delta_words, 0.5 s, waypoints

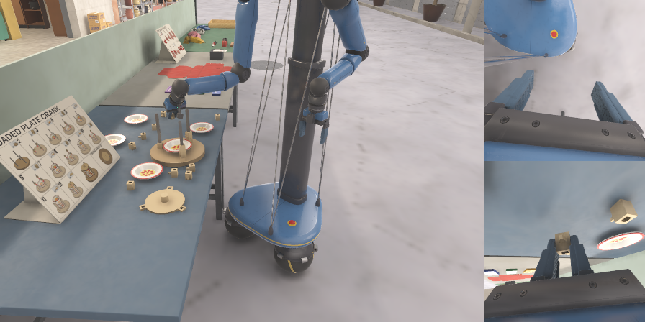R -343 624 1534, -34 78 53, -84 1 -54, 22. L 315 618 1288, 0 100 0, 73 0 -68, 94. Base. Camera 681, 1 50 87, 100 -1 0

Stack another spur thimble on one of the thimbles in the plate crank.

R right 1 up 140 near 136 tipnear 2 ccw 25 tipright 2 close 6 L right 0 B500500500
